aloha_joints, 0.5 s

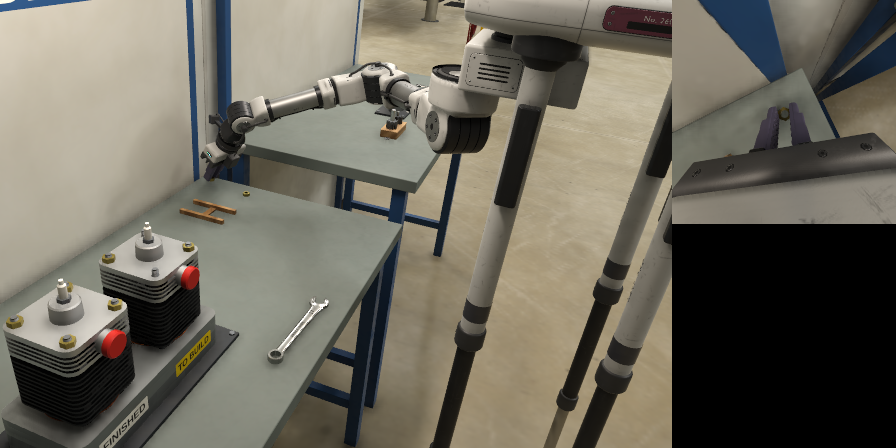R joints 54 89 -107 87 -117 55 59, 897 -138 34, 49 -12 -86, -24 -97 0, 16. Torso joints 665. Base. Camera 100 1104 695, 28 -83 -48, -93 -36 8
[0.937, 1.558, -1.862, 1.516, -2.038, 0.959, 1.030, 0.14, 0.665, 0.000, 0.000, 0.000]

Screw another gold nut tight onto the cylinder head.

[0.942, 1.641, -1.802, 1.837, -2.079, 1.123, 1.272, 0.00, 0.665, 0.000, 0.000, 0.000]
